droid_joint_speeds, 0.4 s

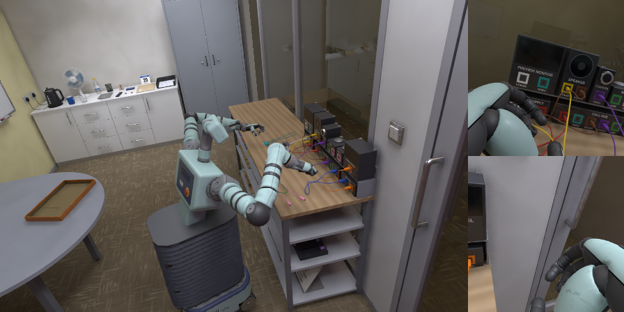R joints 151 122 -96 131 -140 112 -110, 472 -402 242, 46 24 -85, 47 -88 0, 13, tips 14 21 90, 14 57 91, 5 37 62. L joints 133 97 -122 111 -141 -16 -45, 605 221 172, 12 -89 -43, -98 -5 -18, 13, tips 15 -21 91, 14 -57 91, 6 -37 63. Torso joints 96. Base. Camera -255 -1294 1013, 34 80 -49, 88 -45 -13

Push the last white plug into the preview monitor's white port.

[0.00, 0.00, 0.00, 0.00, 0.00, 0.01, 0.00, 0.84, 0.000, 0.000, 0.000, 0.000, 0.000, 0.000, 0.000, 0.000, 0.000, -0.03, -0.83, -0.09, -1.08, -0.28, -1.59, 0.60, 0.83, 0.000, 0.000, 0.000, 0.000, 0.000, 0.000, 0.000, 0.000, 0.000, 0.000, 0.000, 0.000, 0.000]
